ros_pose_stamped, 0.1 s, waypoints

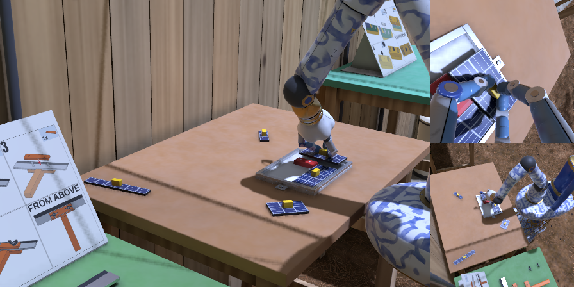R 434 -122 53, 3 -68 -74, -87 -39 32, 9, tips 0 -20 146, 1 0 143, -15 9 146. Camera -203 1169 592, 57 -74 -36, -79 -62 2
pose: {position: {x: 0.4337, y: -0.1224, z: 0.0526}, orientation: {x: 0.810, y: -0.461, z: 0.194, w: 0.307}}
gripper: {position: 0.0095}
thumb: {thumb_x: 0.0000, thumb_y: -0.0203, thumb_z: 0.1461}
index: {index_x: 0.0005, index_y: 0.0003, index_z: 0.1433}
middle: {middle_x: -0.0149, middle_y: 0.0086, middle_z: 0.1463}

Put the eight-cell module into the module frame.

pose: {position: {x: 0.4353, y: -0.1211, z: 0.0466}, orientation: {x: 0.810, y: -0.459, z: 0.194, w: 0.308}}
gripper: {position: 0.0001}
thumb: {thumb_x: 0.0000, thumb_y: -0.0091, thumb_z: 0.1411}
index: {index_x: 0.0015, index_y: 0.0003, index_z: 0.1442}
middle: {middle_x: -0.0042, middle_y: -0.0047, middle_z: 0.1387}
